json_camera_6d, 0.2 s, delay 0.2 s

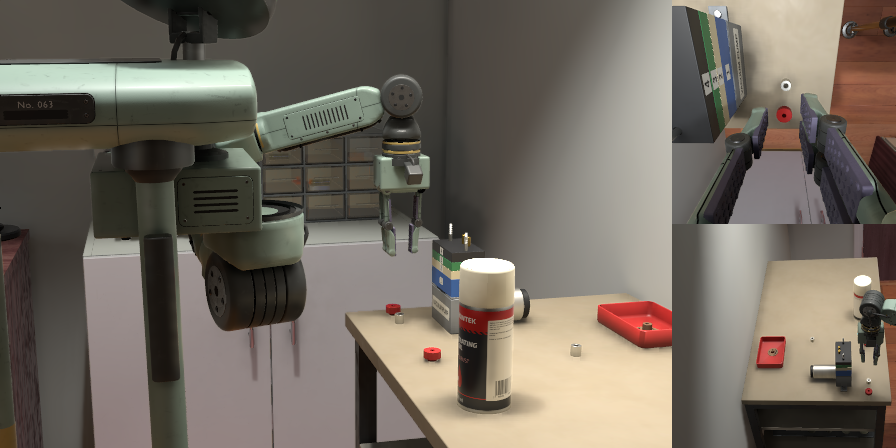R 110 31 1572, 1 98 20, -98 5 -20, 29. Base. Camera 486, -1 -98 -20
{"arm": {"position": [0.110, 0.031, 1.572], "rotation": [0.207, 0.193, -0.959, -0.978, 0.054, -0.200], "gripper": 0.029}, "base": [0.000, 0.000, 0.000]}

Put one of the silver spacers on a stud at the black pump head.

{"arm": {"position": [0.110, 0.092, 1.584], "rotation": [0.210, 0.191, -0.959, -0.978, 0.051, -0.204], "gripper": 0.029}, "base": [0.000, 0.000, 0.000]}
